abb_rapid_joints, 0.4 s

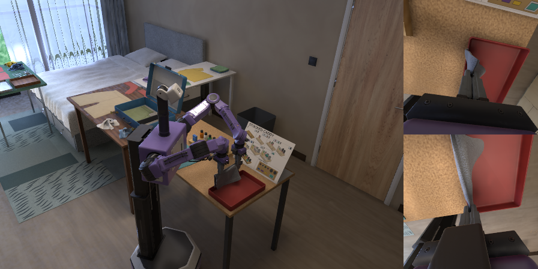R joints 120 -8 65 92 -36 -76 49, 368 126 979, 0 -1 -100, 85 -53 0, 4. L joints 132 55 41 116 -50 -83 -51, 453 260 979, 0 0 -100, 84 -54 0, 6. Torso joints 775. Base. Camera 714 -1452 2207, -25 82 -51, 96 29 1
T_ROB_R: MoveAbsJ [120.0,-8.3,65.4,92.0,-36.5,-75.5,49.2], vmax, fine, tool0;
T_ROB_R: g_MoveTo 4.4;
T_ROB_L: MoveAbsJ [132.3,55.3,40.9,115.7,-49.9,-83.0,-51.2], vmax, fine, tool0;
T_ROB_L: g_MoveTo 6.0;
Set_torso [775.1];
Set_base [0.0,0.0,0.0];

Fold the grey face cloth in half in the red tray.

T_ROB_R: MoveAbsJ [117.8,-9.6,63.7,91.7,-39.6,-72.6,49.8], vmax, fine, tool0;
T_ROB_R: g_MoveTo 0.0;
T_ROB_L: MoveAbsJ [129.5,55.3,40.3,115.5,-53.5,-79.8,-52.0], vmax, fine, tool0;
T_ROB_L: g_MoveTo 6.8;
